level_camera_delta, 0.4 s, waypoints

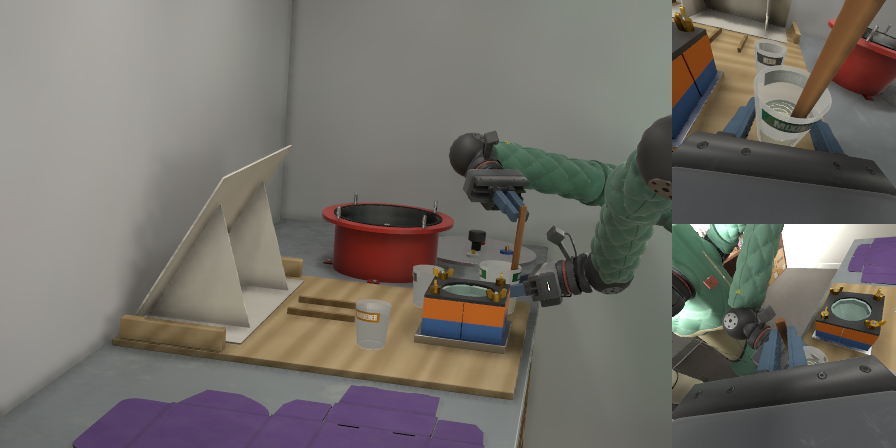R 358 383 2005, 34 37 -86, -93 -1 -37, 11. L 330 524 1992, -89 32 31, 33 0 94, 68. Base. Camera 576, 1 21 98, 100 -7 0

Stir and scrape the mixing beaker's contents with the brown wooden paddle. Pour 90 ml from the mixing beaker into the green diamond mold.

R444504492500500499489 L498501500500500500496 B500500499
